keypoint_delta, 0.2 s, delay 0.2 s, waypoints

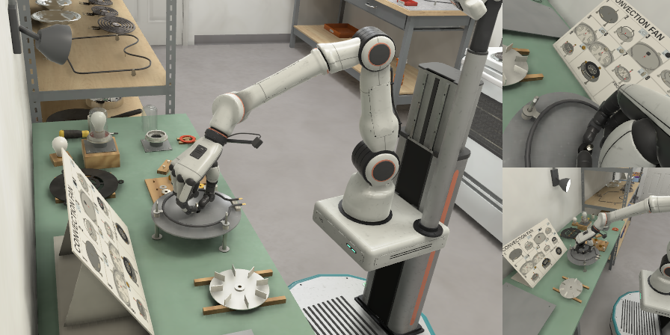R -82 845 1273, -2 100 -3, -66 -3 -75, 4, tips 24 47 155, 26 83 157, 9 62 96, -14 59 85, -31 58 78. Base. Camera 919, 4 48 88, 100 -8 0

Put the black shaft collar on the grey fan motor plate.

R500499500504501504497501495t500495500i499506500m500500501r500500502l500500501 B500500500
